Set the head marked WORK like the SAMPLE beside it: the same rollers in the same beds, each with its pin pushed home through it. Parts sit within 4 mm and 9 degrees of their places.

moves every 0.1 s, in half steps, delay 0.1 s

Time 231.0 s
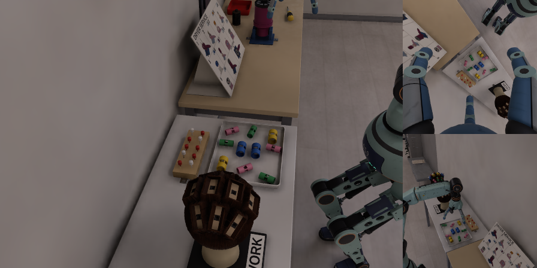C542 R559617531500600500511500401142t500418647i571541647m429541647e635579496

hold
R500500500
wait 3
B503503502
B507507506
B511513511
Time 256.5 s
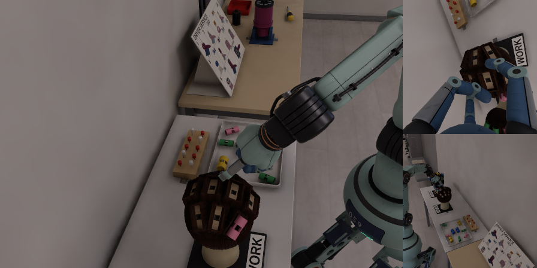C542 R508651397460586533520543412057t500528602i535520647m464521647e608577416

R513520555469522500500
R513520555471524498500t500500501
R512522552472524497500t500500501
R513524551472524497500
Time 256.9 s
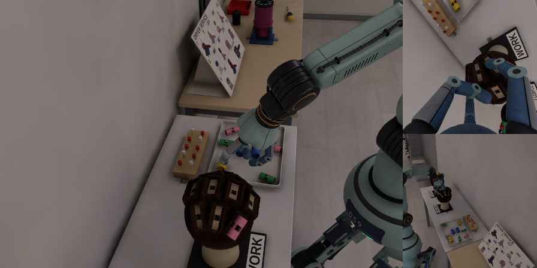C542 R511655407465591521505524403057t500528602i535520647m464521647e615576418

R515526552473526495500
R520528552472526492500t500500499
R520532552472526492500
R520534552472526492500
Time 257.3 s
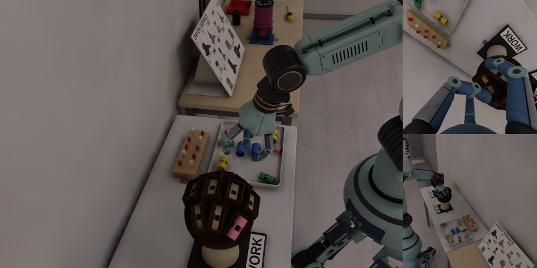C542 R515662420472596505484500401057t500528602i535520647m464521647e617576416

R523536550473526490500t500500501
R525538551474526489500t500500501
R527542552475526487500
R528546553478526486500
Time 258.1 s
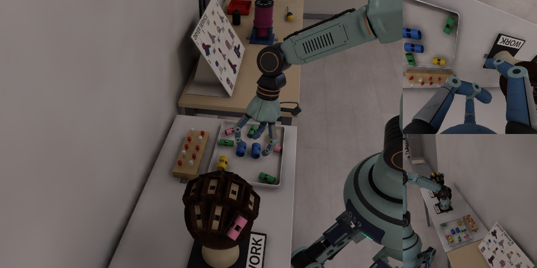C542 R528681441485597479450475417057t500528602i535520647m464521647e604578418

R551578555t500500501
R549578547
R542574538
R536568529t500500499
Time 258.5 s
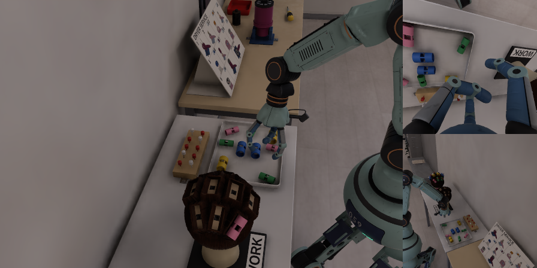C542 R540700453486596478448474419057t500528603i535520647m464521647e596580424

R524558515
R510548504
R502534497t500500501
R498522496t500500501
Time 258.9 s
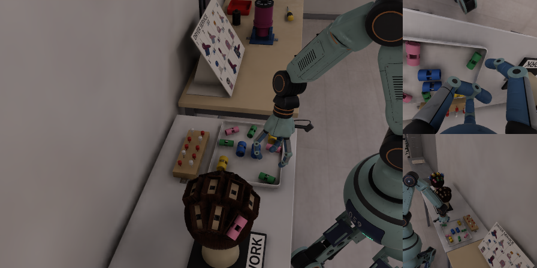C542 R543710455486597478448474419057t500528602i535520647m464521647e590582429

R499510497
hold
Rt500500499
hold
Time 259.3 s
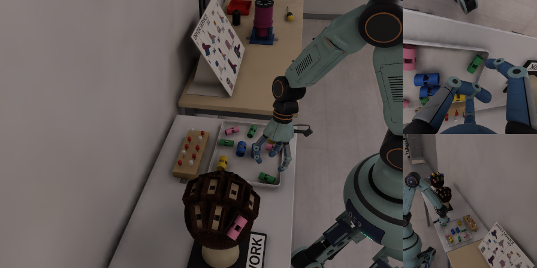C542 R543712454486597478448474419058t500529602i535520647m464521647e589582429

hold
R498512499t500500501
R495524497t500500501
R493530496
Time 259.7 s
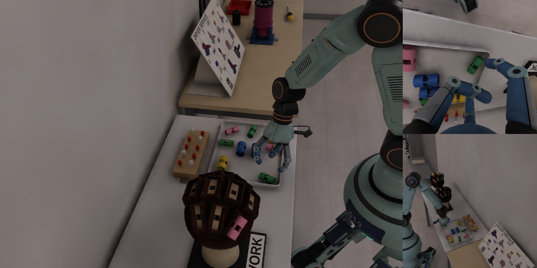C542 R542715454486597479447474419058t500529603i535520647m464521647e587583430

R494534494
R495530492t500500499
R496524495
R498518496
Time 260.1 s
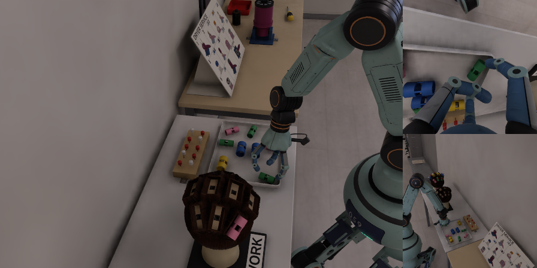C542 R541721453486597478448474419058t500529602i535520647m464521647e582586433

R499512497
Rt500500501
hold
hold
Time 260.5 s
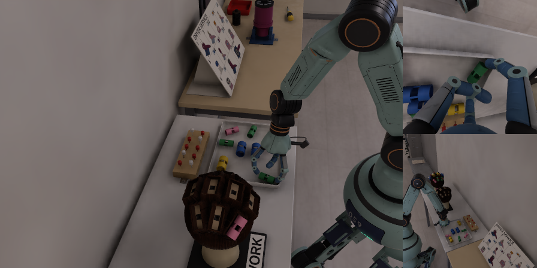C542 R541723453486597479448474419058t500529602i535520647m464521647e581587434

Rt500500499
Ri496498500m504498500
hold
Rt500500501i496498500m504498500
Rt500500501
Rm502499500
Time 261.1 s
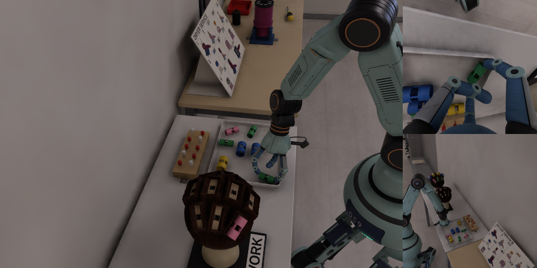C542 R541723453486597479448474419052t500529602i532518647m468519647e581587434

Ri498499500m503498500
Rt500500499i497498499m504497499
Ri496498499m505498499
Ri495499499
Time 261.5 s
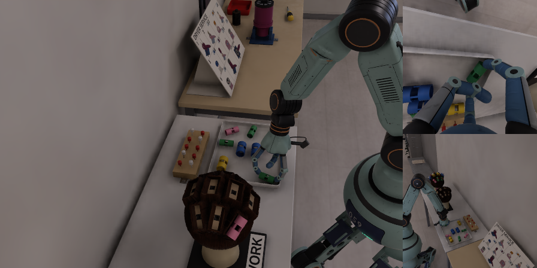C542 R541723453486597479448474419051t500529602i532517647m469517647e581587434

Rt500500501m505500499
Ri494500499m505501499
hold
hold
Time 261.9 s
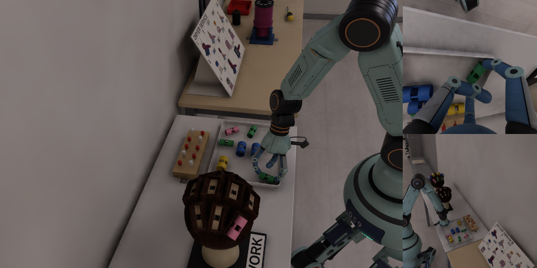C542 R541723453486597479448474419051t500529603i531518647m469518647e581587434

R500488500
R500474500
R497458498497504501500
R495444492492508498500
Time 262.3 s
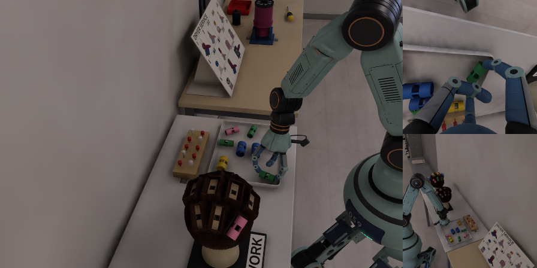C542 R541717452485596478447474420051t500529603i531518647m469518647e585584431

R487432483487516494500
R477426472483524494500
R473428464481528493500
R469432462479528492500
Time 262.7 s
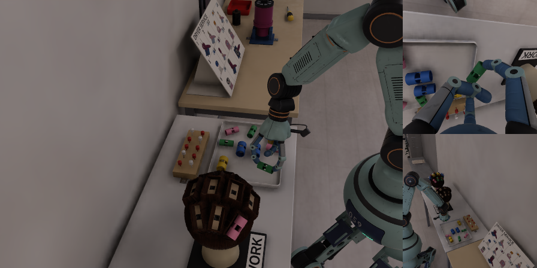C542 R537702446485594469433468433051t500529603i531518647m469518647e593581425

R469438462477528491500
R469440462479528489500
R469440462479528489500
R471444463477528488500
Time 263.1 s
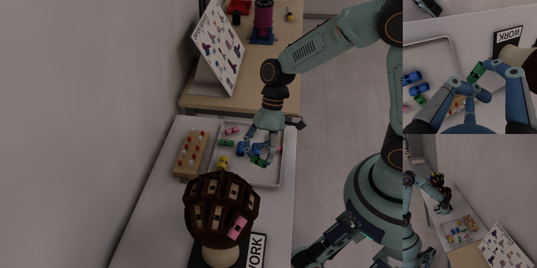C542 R531689439485590460420465451051t500529603i531518647m469518647e597580423

R471446463478528486500
R469446462478528486500
R470446461478526486500
R470446461477524484500
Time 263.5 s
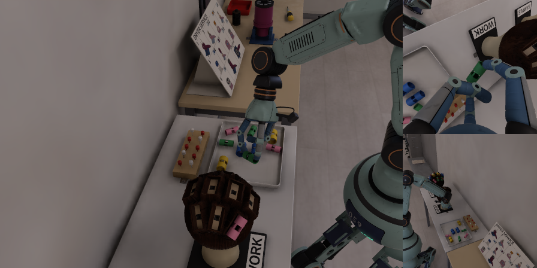C542 R523676429484584448407469478051t500529603i531518647m469518647e598579422

R469446459477524484500
R467448458477524484500
R466446456477524484500
R467450454480522483500
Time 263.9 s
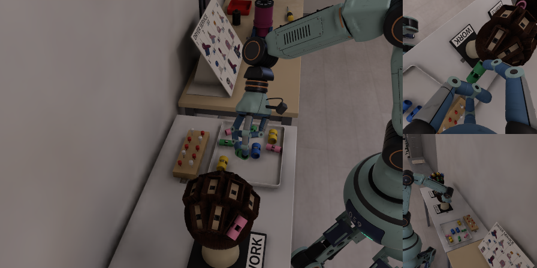C542 R516663419485576437402480500051t500529603i531518647m469518647e597580421

R468456457483518485500
R470462458484514488500
R475476464487512490500
R481490467491510492500
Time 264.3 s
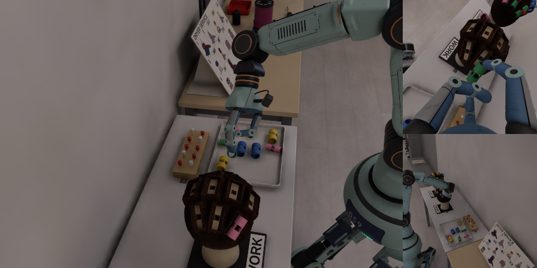C542 R509655410485571431401491513051t500529603i531518647m469518647e595580421

R486500477
R494508487497502498500
hold
R498502499499500502500
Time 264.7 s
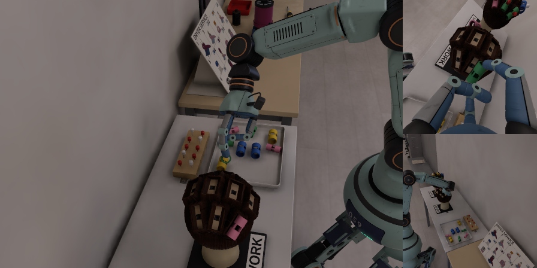C542 R508656407485570430401494516051t500529603i531518647m469518647e594581421

hold
R500500500
hold
hold
R504504498500502500500
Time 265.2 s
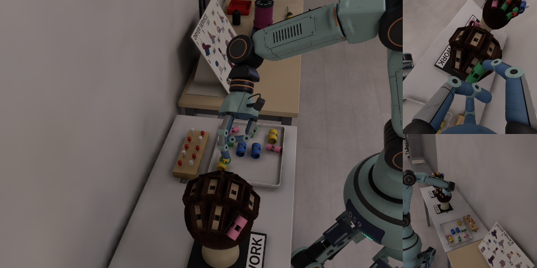C542 R507656407484569430402493516051t500529603i531518647m469518647e594581421

R508510495501504503500
R510514492500504504500
R510514492500504504500
R507512493
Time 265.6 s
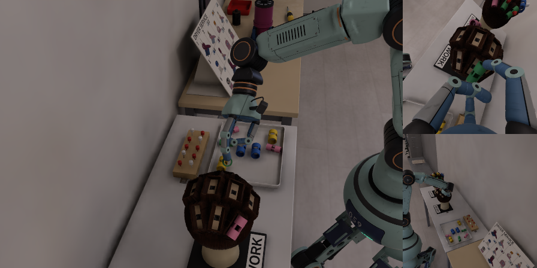C542 R509659405480569430402491519051t500529603i531518647m469518647e596580420

R500508493
R497506493
R498506496
R498508499
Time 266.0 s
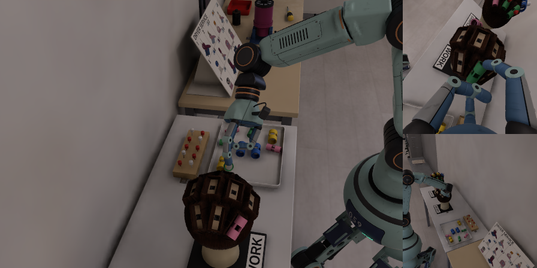C542 R509660404480569430402491519051t500529603i531518647m469518647e596580420

R499506502
hold
hold
hold
